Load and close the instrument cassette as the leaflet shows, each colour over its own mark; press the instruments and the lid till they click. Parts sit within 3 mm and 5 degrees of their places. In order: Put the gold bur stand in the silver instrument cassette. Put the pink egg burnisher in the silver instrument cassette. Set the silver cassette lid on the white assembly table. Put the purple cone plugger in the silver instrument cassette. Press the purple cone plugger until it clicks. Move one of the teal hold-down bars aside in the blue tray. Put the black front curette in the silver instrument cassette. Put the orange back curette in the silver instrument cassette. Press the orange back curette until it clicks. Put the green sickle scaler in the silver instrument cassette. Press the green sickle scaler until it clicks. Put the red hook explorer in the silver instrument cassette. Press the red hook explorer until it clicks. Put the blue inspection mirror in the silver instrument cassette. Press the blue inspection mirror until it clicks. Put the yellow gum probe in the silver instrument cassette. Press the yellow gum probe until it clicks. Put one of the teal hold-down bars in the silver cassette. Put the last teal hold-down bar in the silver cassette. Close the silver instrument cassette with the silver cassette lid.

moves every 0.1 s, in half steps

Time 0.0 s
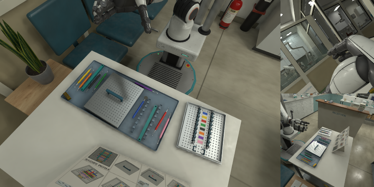C562 R487578357495514401406466500136t521485675i530648677m506649678r482650673l460647646e596546478

hold
Ri499500500m500498500
Ri497500500m500473498r500485502l500497502
Ri494500500m501437479r501441491l502469509
Ri493500499m502424446r502417458l509424494
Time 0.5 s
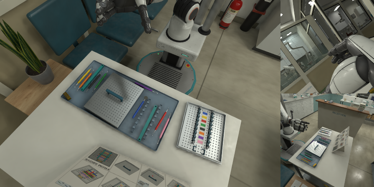C562 R487578357495514401406466500126t521485675i526648677m506614673r482624674l461637651e596546478

Rm503447440r503432425l510415454
Rm502479459r502471436l506448436
Rm501496485r501495468l501487452
Rm500499491r501500493l500502483
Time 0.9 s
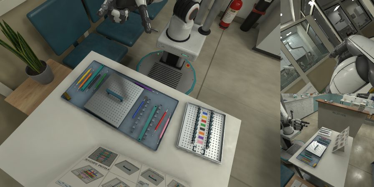C562 R487578357495514401406466500097t521484675i522643678m509562612r485557597l469553593e596546478

Ri500501500r501500497l501502492
R493500499503502501500t500506501i500496500
R484500495507504501500t500511501i500490500
R470502488513506504500t500514501i500488500
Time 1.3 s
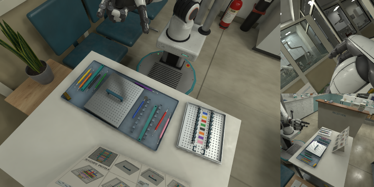C562 R486579356494516401406465500087t522491676i522637678m509561606r486557594l470555585e595545478

R456506484521510505500t500513500i500489500
R444510481527512504500t500512500i500488500
R437514478534514505500t500512500i500488500
R434518480538514505500t500513500i500489500
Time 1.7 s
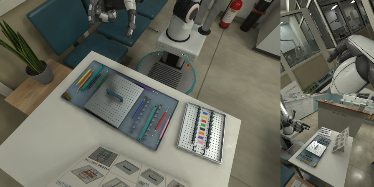C562 R474582352486534407408462500063t522507677i522621678m509561606r486557594l470555585e589543474

R434520480541512506500t500512500i500488494
R439524481543510505500t500509498i500488487
R447526484545508504500t500509493i501488480
R455526487546504502500t501510484i502490485
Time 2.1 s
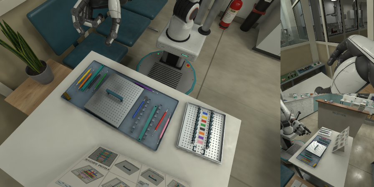C562 R461589348479561424409460493039t522522674i522604664m509561606r486557594l470555585e580541467

R461526488545500500500t501508485i502490493
R466526490544496498500t500503491i502490499
R476524492543492496500t501506493i501494500
R482524491543490496500t501511495i500494500
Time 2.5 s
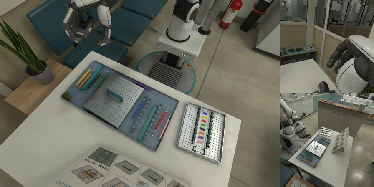C562 R454597346482583447409466478024t523531659i525592657m509561606r486557594l470555585e570540459

R491526491543486496500
R499526489542482495500t501507499
R508522489538480492500i500498499m500501500
R514520488536478491500
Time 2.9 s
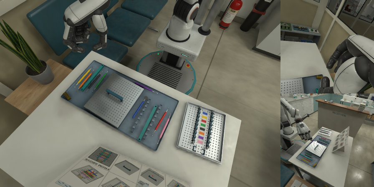C562 R454603345492596474411481458012t524542655i525589657m509561606r486557594l470555585e562541451

R520516490533476490500t500503499
R524514490529474487500t500501500
R527510491527474487500t500504498i501494498m500500498r499501499l500500499
R527506491523476488500t500502500i500499500m500501500r499500500l501500500
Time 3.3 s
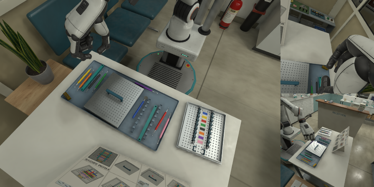C562 R459607344503600497420500439009t524544654i525587656m509562605r486557593l470555585e554543443

R525504492519478488500t501504499i501496499m500500499r500500499l500500499
R521502494513482491500t500500501i500502501m500500501r500500501l500500501
R514500497508488494500m500500501
R509498500504492496500
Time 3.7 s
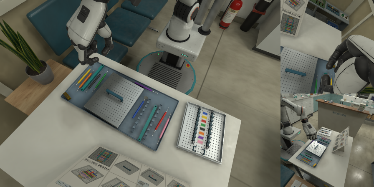C562 R464608343508599509430512430007t525546655i525587657m509562605r486557594l470555585e550545438

Rl501500500
hold
hold
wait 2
R502498504
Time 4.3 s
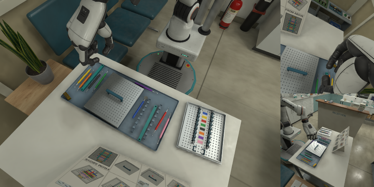C562 R464608343509599510431514429008t524546655i525587657m509562605r486557594l470556585e550545438

hold
hold
hold
R501502502
R501512502e499516498
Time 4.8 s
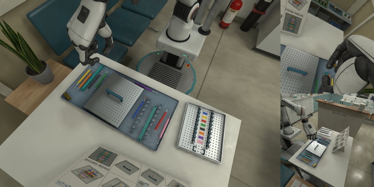C562 R464608343509599510431513429008t524546655i525587657m509562605r486557594l470556585e550545438

R501526502e499532498
R502540504e500542500
R501548502e500542500
R501552502e500542500
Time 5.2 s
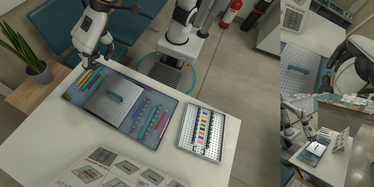C562 R464616343509599510431513429008t524546655i525587657m509562605r486557594l470556585e550553438

R501546502e500542500
R502538504e500542500
R502540504e500542500
R501540502e499542498
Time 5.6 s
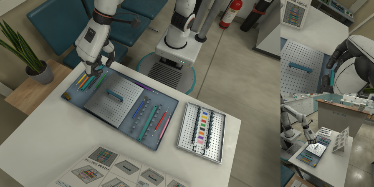C562 R464627343509599510431513429008t524546655i525587657m509562605r486557594l470556585e550562438

R501540502e499542498
R501538502e499542498
R501540502e499542498
R501536502e499542498
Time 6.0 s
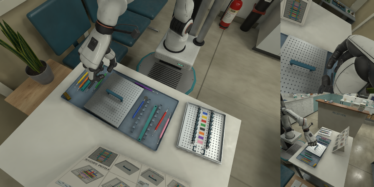C562 R464636343509599510431514429008t524546655i525587657m509562605r486557594l470556585e550571438

R501528502e499542498
R501512502e499526498
hold
R501496502
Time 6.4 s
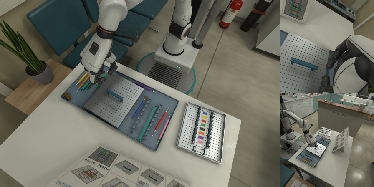C562 R464639343509599510431513429008t524546655i525587657m509562605r486557594l470556585e550577438

hold
hold
R487498502
R471498501498502501500
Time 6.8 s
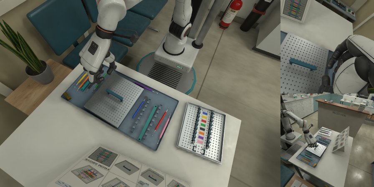C562 R462639343509599510431513429008t524546655i525587657m509562605r486557594l470556585e549577438

R453504499
R436508498497502504500
R419520498496504504500
R406530500494504505500
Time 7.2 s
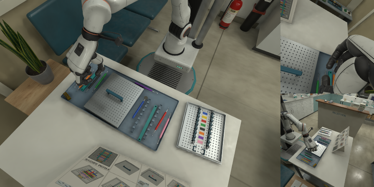C562 R447642343508599507429511430008t524546655i525587657m509562605r486557594l470556585e542581433

R399538499495504507500
R398542498495504507500
R401544499495504507500
R405544498493504508500
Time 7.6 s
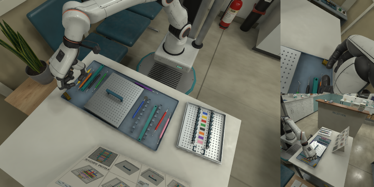C562 R425652342504600505427506432008t524546655i525587657m509562605r486557594l470556585e528590427

R419542498495504507500
R437540500494504505500
R459530498
R473520500498502505500
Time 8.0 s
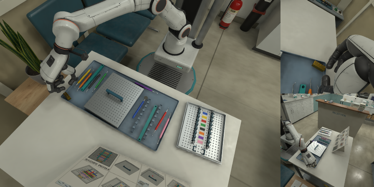C562 R412660342503600502426503433008t524546655i525588657m509562605r486557594l470556585e519598424

R488510499
hold
hold
R501496502498500501500
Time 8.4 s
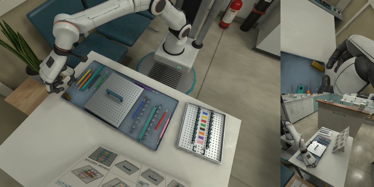C562 R411661341501600502425502433008t524546655i525588657m509562605r486557594l470556585e518599424

hold
hold
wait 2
R504498500
hold
